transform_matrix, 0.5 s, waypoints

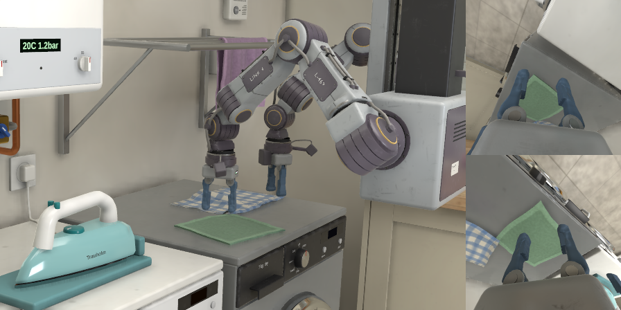R 389 -99 963, -1 0 -100, -80 60 1, 44. L 413 127 960, 0 0 -100, 96 27 0, 44. Base. Camera -472 1567 1383, 50 -85 -18, -86 -52 4
right matrix: -0.597 -0.803 -0.006 0.389 -0.803 0.597 0.001 -0.099 0.002 0.005 -1.000 0.963; gripper: 0.044
left matrix: -0.271 0.963 -0.003 0.413 0.963 0.271 0.004 0.127 0.005 -0.002 -1.000 0.960; gripper: 0.044
base: 0.000 0.000 0.000

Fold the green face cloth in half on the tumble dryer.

right matrix: -0.258 -0.966 0.002 0.377 -0.966 0.258 -0.001 -0.104 0.001 -0.002 -1.000 0.903; gripper: 0.036
left matrix: 0.255 0.967 0.001 0.414 0.967 -0.255 -0.005 0.054 -0.005 0.002 -1.000 0.903; gripper: 0.036
